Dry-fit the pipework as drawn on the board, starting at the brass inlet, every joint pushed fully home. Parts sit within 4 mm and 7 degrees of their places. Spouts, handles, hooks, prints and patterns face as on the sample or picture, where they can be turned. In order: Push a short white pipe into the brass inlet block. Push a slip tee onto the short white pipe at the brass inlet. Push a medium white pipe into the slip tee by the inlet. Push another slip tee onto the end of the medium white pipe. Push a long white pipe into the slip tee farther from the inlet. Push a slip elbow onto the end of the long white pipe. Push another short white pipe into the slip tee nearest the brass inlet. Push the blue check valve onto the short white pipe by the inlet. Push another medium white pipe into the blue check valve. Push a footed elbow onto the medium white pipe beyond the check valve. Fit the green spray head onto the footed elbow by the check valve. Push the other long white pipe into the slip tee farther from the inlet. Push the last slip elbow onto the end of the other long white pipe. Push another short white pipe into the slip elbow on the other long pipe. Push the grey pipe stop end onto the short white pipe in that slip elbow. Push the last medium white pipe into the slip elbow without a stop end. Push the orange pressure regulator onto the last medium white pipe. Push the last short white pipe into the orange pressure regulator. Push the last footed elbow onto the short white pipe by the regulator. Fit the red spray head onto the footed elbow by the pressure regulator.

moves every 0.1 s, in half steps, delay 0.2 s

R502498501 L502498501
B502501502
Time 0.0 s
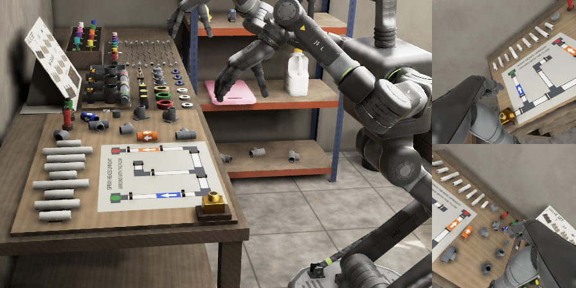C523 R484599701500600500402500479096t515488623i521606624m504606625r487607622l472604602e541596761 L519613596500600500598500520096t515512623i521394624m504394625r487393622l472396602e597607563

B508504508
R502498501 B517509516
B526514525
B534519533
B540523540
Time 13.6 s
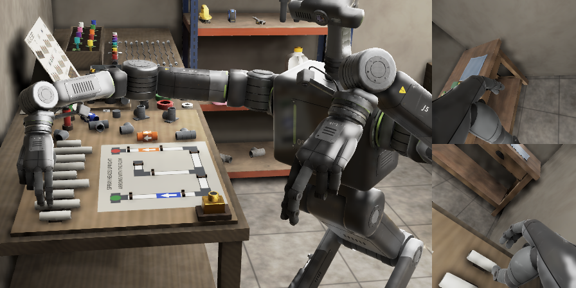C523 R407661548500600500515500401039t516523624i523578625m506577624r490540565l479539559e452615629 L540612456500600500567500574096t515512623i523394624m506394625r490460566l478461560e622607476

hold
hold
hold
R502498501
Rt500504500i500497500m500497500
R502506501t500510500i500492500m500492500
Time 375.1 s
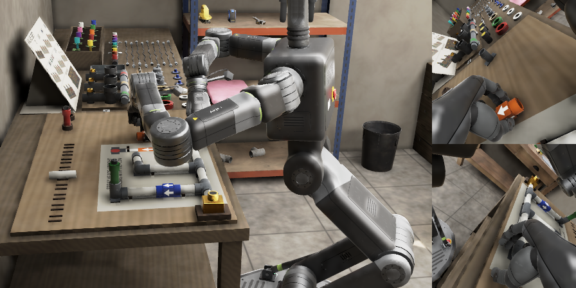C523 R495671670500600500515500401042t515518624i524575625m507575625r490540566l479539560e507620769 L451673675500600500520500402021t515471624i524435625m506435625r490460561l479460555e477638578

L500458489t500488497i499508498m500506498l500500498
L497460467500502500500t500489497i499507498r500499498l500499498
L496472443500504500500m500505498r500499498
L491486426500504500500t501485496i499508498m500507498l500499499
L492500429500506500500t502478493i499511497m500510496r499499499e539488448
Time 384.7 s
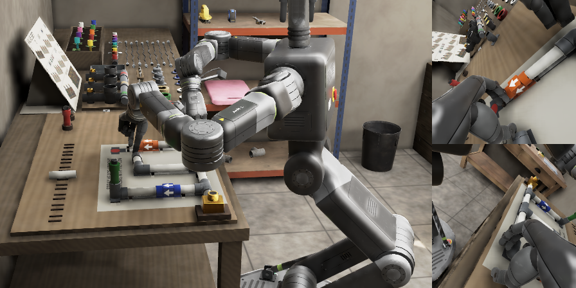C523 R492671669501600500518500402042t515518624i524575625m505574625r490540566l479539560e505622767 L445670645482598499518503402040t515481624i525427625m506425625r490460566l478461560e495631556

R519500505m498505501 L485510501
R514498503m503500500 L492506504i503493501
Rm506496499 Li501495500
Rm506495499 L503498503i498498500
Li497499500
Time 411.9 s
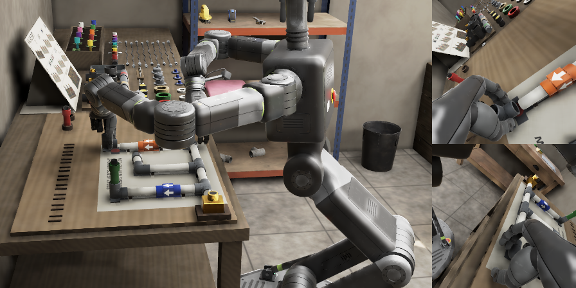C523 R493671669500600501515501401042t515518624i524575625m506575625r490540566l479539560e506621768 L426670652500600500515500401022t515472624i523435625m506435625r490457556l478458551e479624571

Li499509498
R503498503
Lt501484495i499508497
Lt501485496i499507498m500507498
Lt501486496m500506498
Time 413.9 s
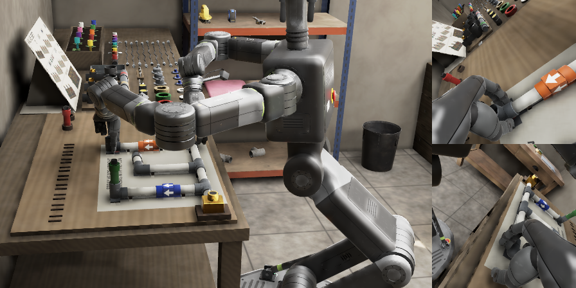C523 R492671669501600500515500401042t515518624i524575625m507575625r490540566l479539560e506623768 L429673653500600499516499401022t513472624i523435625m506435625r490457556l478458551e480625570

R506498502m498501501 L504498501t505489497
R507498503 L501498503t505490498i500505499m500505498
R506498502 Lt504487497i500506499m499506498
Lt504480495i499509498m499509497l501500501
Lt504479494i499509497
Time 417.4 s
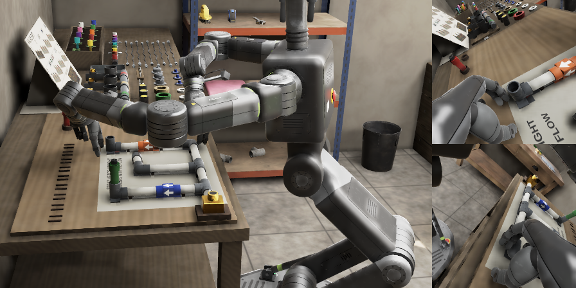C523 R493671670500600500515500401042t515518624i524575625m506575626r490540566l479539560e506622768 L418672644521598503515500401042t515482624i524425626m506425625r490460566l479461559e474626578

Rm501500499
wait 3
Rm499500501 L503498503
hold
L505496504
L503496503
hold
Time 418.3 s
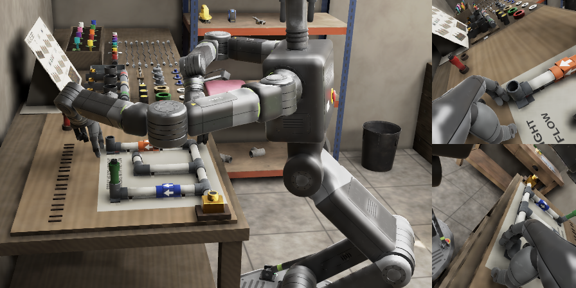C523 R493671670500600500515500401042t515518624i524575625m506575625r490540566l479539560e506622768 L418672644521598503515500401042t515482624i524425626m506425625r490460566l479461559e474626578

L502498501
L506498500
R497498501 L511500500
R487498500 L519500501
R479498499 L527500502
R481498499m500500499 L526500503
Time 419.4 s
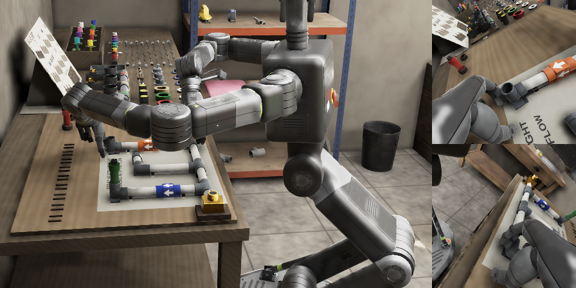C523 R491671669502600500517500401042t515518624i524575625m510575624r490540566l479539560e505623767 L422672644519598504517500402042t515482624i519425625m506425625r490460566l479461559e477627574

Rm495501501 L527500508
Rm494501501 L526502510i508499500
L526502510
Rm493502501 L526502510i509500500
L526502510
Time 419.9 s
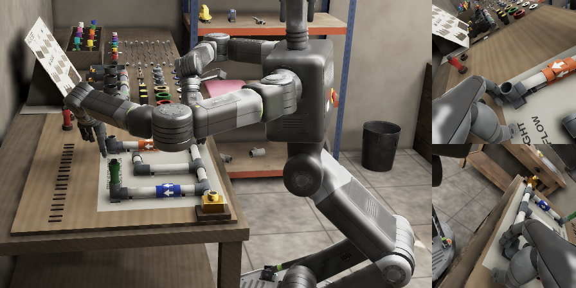C523 R491671669502600500517500402042t515518624i524575625m510575625r490540566l479539560e505624767 L423672644519598504519500402042t515482624i519424625m506425625r490460566l479461559e478626573

Rm493502501 L526502510i510502501
Rm493502501 L527502508
Rm492502501 L527502508i510503500
Rm492502501 L527502508i509504500
Rm491502501 L527502508i509503500
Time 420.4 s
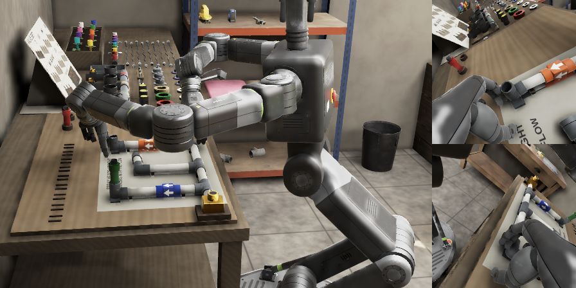C523 R492671669502600500518500402042t515518624i524575625m509575625r490540566l479539560e505624767 L424672644519598504519500402043t515482624i521423625m506425625r490460566l479461559e478627572

R479500499 L529502509i509503500
R475500499 L531504509
Rm492503501 L533506510
Rm492504501 Li510502500
hold
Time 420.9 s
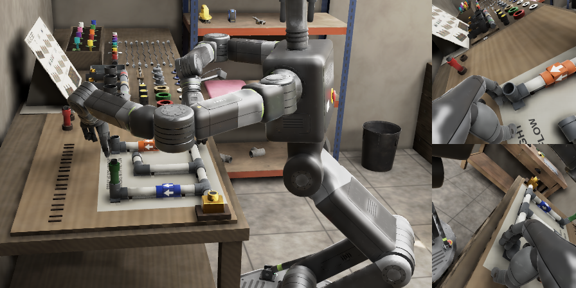C523 R492671669503600500519499402041t515518624i524575625m507573625r490540566l479539560e505624766 L424672644518598504520501402042t515482624i522425625m506425625r490460566l479461559e479626571

R475500499m492505501 L528506510
R486502503e502488505 L518504509i511502500
R498502506m491505502 L506504507
R510502508m492506502 L494502504
R517502506m493505502 L489500502
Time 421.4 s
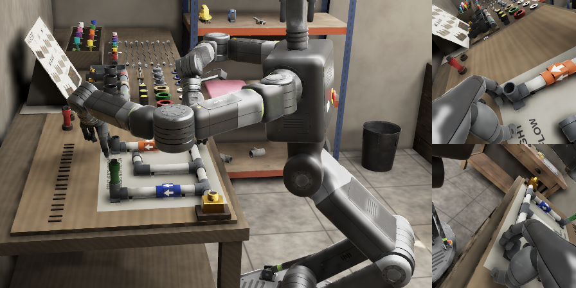C523 R492671669502600500518499402042t515518624i524575625m505574625r490540566l479539560e505623767 L424672644518598504520500402042t515482624i525425626m506425625r490460566l479461559e479627571

R516500504m497504501 L491498501i506501499e486494520
R513498500m500502501 L494496500i502501499
Rm504500500 Li499500500
R506498502m506497499 Li495498500
Rm506496498 Li493498501
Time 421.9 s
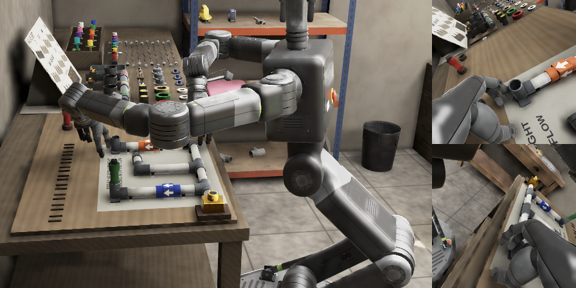C523 R496672670500600500515500401044t515518624i524575625m499579627r490540566l479539560e506622769 L421672644521598503516500401041t515482624i533427625m506425625r490460566l479461559e476626576

Rm504497499 Li494498500
Li495499500
R502494501 L502494501
R502490501 L501488503
R502482501 L503474503
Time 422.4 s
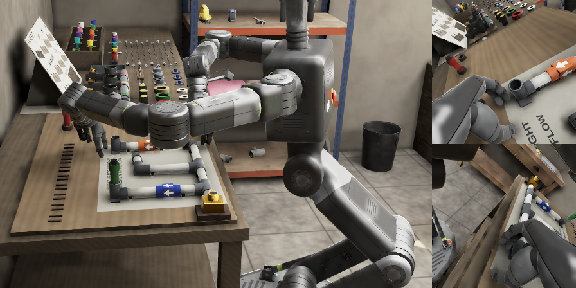C523 R496672670500600500515500401042t515518624i524575625m506576625r490540566l479539560e506622769 L421672644521598503515500401042t515482624i525425625m506425625r490460566l479461559e476626576

R504474501 L504464501
R504470501 L504454501
R504472501 L502452501
R502480501 L502454501
R502486501 L502460501
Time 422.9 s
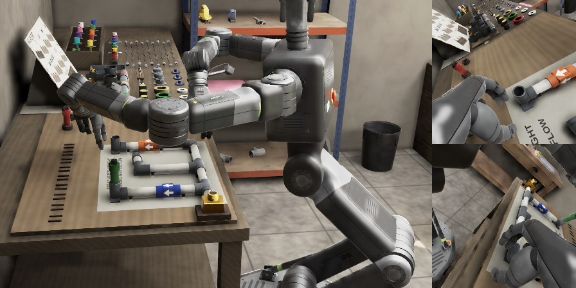C523 R496666670500600500515500401042t515518624i524575625m506575625r490540566l479539560e506619769 L421665645521598503515500401042t515482624i524425625m506425625r490460566l479461559e475624576

R502492501 L503470503
L503482503
L502490501
hold
hold
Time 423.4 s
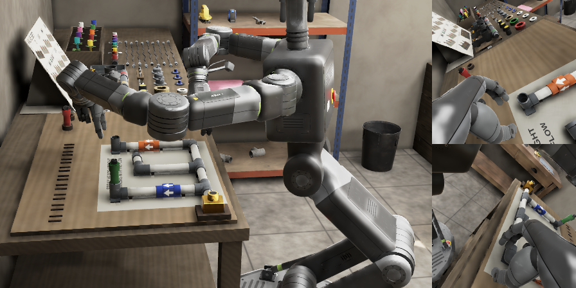C523 R496664670500600500515500401042t515518624i524575625m506575625r490540566l479539560e506618769 L421658645521598503515500401042t515482624i524425625m506425625r490460566l479461559e475621577

hold
B500499503
B499495512
B497490525
B496484538
B495479550
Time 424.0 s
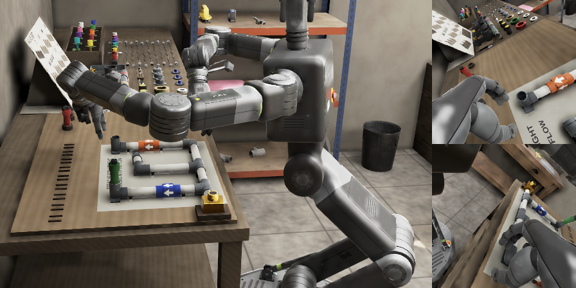C523 R496664669500600500517500401042t515518624i524575625m506575625r490540566l479539560e506618769 L422658642521598504517500401042t515482624i524425625m506425625r490460566l479461559e476621576

B494474560
L503498503 B493471568
B493469574
B493468578
B493467579
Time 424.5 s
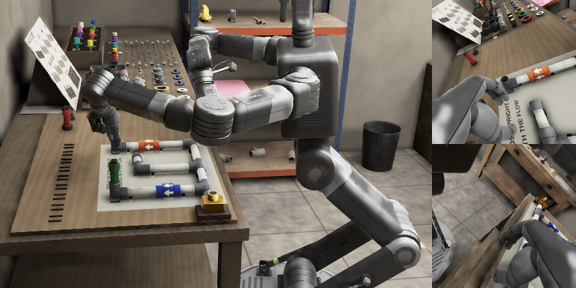C523 R504664666500600500537500407042t515518624i524575625m506575625r490540566l479539560e494618766 L437657624520598508537500407042t515482624i524425625m506425625r490460566l479461559e501621571

B493467579
B494468575
B494471570
B494474562
B495478552
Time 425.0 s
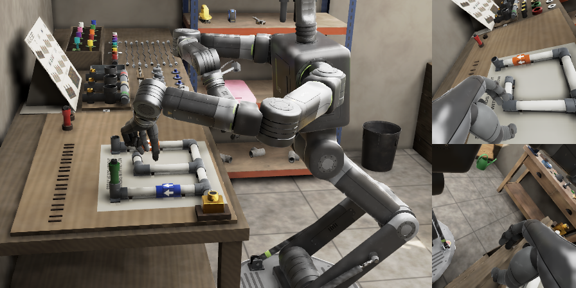C523 R516664663500600500561500421042t515518624i524575625m506575625r490540566l479539560e478618756 L462657604517598513561500421042t515482624i524425625m506425625r490460566l479461559e539621571

B496483540
B497488528
B498494514
hold
hold
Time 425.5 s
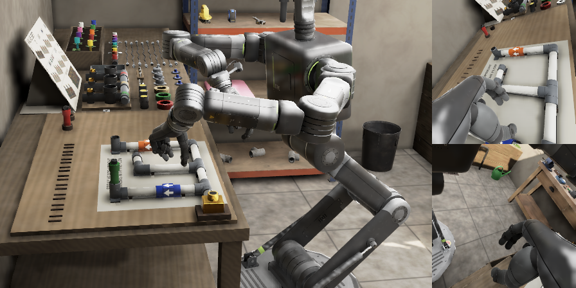C523 R522664663500600500572500431042t515518624i524575625m506575625r490540566l479539560e470618748 L478657597514598515573500431042t515482624i524425625m506425625r490460566l479461559e562621576

hold
hold
hold
R500490504t500496500i500504500m500504500 L504492501500498500500
R497482503500502500500t500492500i500508500m500508500 L507486494499496502500
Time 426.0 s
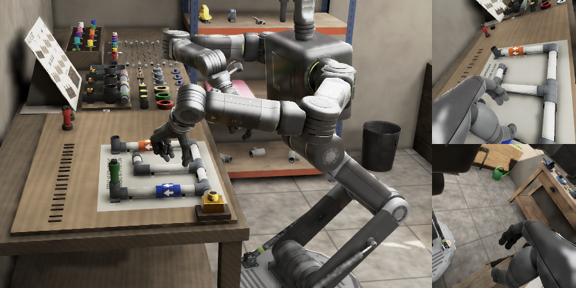C523 R522664663500600500573500431042t515518624i524575625m506575625r490540566l479539560e469618748 L478657597515598515573500431042t515482624i524425625m506425625r490460566l479461559e563621577

R488466504500506500500 L516478480497490501500
R474454507500512500500 L527474467497482503500
R454452515500522500500 L539478453494472504500
R433460520500532500500 L546484438492464505500
R419474523500538500500e500480562 L551490432492460505500
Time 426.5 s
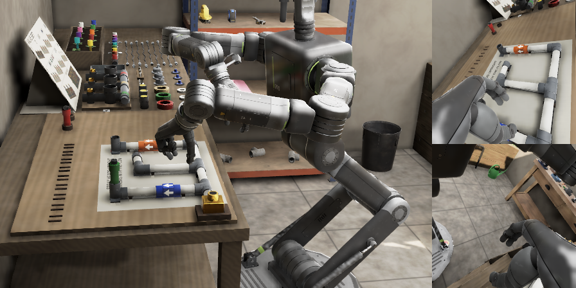C523 R518657664500600500568500427057t515511624i524583625m506583625r490540566l479539560e469615750 L482654592511598515579500439042t515482624i524425625m506425625r490460566l479461559e568620575

R412484523500540500500e502484563 L553492428492460504500
R412492523500540500500e504490559 L554496428492460504500
R412498523500540500500 L554498428490460503500
R412498523499540502500 L554500428490460503500
R414498524499538502500 L552502430491460501500
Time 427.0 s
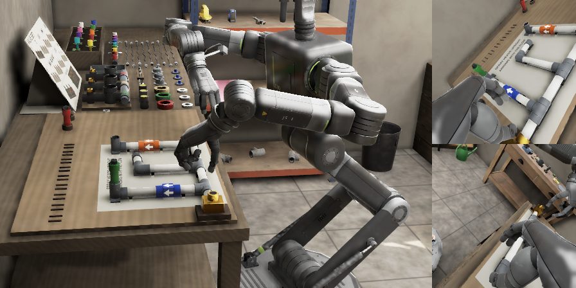C523 R496652669501600500539499408058t515510624i524583625m506583625r490540566l479539560e469611765 L495652573503599510596500470042t515482624i524425625m506425625r490460566l479461559e588619572

R412498523500540500500 L552512430489460500500
R411498522500540500500 L549524431489460500500
R412498523500540500500e507490526 L541546443492466499500
R412498523500540500500 L533568457494474500500
R412498523501540503500 L519576477496486500500
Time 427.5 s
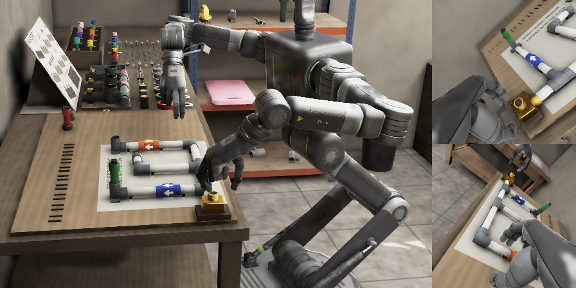C523 R473652675501600499505499400058t515510624i524583625m506583625r490540566l479539560e471611776 L508656553499600502600500506042t515482624i524425625m506425625r490460566l479461559e604620573

R412498523501540503500 L509568493
R412498523500540500500 L502546501
R412498525500540500500 L501524503
R412498525499540502500e502490501 L501508503
R414498524499540502500e499488491 L501500503
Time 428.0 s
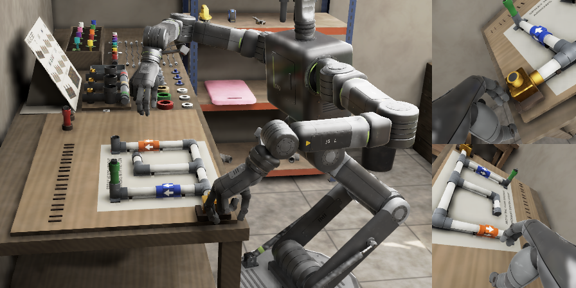C523 R450652680501600500469500405058t515510624i524583625m506583625r490540566l479539560e472610780 L511673549500600500599500515042t515482624i524425625m506425625r490460566l479461559e609622574

R415498522499540502500e498492489
R412498523500542500500e496492482
R412498523500540500500
R412496523499540502500
R414500524499540502500
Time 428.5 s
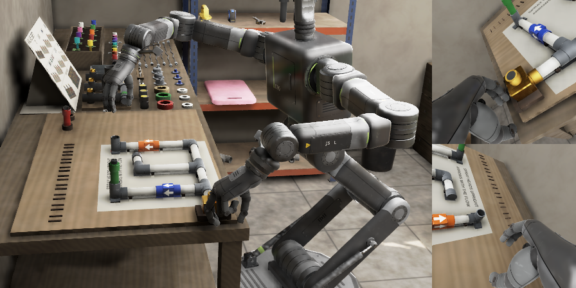C523 R427652686501600499436500423058t515510624i524583625m506583625r490540566l479539560e472608778 L511673549499600500599501515042t515482624i524425625m506425625r490460566l479461559e609622574

R412498525501542503500
R412498523502540501500
R412498523500540500500
R415498522499538502500
R420498521499538502500
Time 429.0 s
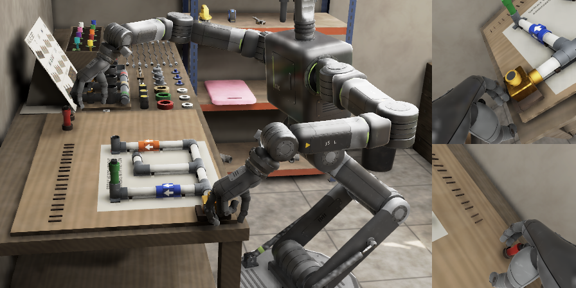C523 R404652691501600500413501450058t515510624i524583625m506583625r490540566l479539560e470607770 L511674549500600500599500515042t515482624i524425625m506425625r490460566l479461559e609622574

R431500519499532502500
R445502516500526500500
R466502511501516503500
R483502506501510503500
R494500504
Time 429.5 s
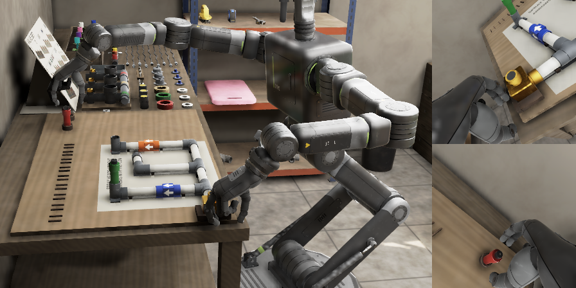C523 R386653696501600499403501477058t515510624i524583625m506583625r490540566l479539560e469609755 L511674549500600500599500515042t515482624i524425625m506425625r490460566l479461559e609622574

hold
hold
hold
R502508501498500499500t500507500i500494500m500494500
R502516501t500513500i500489500m500489500e499504497
R501528503t500513500i500488500m500488500e497506497
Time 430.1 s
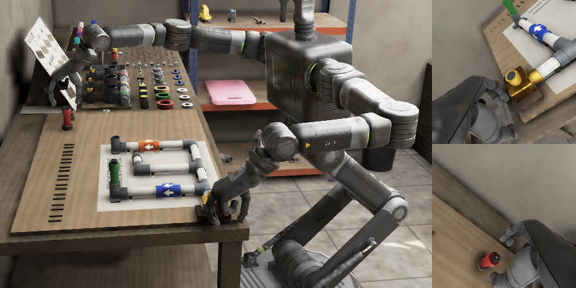C523 R384653696500600500402500480058t515511624i524583625m506583625r490540566l479539560e470610751 L511673549500600500599500515042t515482624i524425625m506425625r490460566l479461559e610622574

R501528503t500511500i500488500m500488500
R502526501t500510500i500488500m500488500
R502516501t500509500i500495500m500495500
R501506503t500503500i500495500m500494500
Rt501510497i499495499m500495498
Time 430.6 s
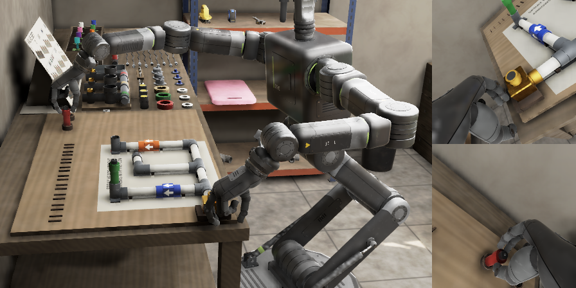C523 R384660696500600499402500480023t515527625i524565626m506565626r490540566l479539560e469612752 L511673549500600500599500515042t515482624i524425625m506425625r490460566l479461559e609622574

Rt504531487i497483494m499484492r500500497l500500498
Rt507548472i496475488m499476486l501500497
Rt507547472i496475488
Rt507547472i495473488m500476487r500500497l501501497
Rt506543475i492474489m500476488
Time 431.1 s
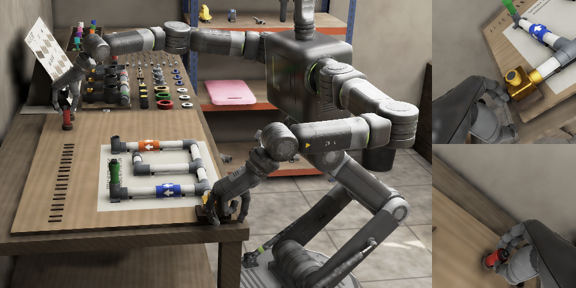C523 R384661696500600499402500480017t515531624i526563625m505563625r490540563l479539557e469612752 L511674549500600500599500515042t515482624i524425625m506425625r490460566l479461559e609622574

Rt506538480i491476490m500478489r500500497l500500498
R502494501t506532485i491479492m501481491r500500497l500500498
R502488501t507524490i491482493m499484493l500500498
R503480499t507519494i497485495m496488495r499501497l500501498
R503472503t506511497i498489497m498493497l500501498
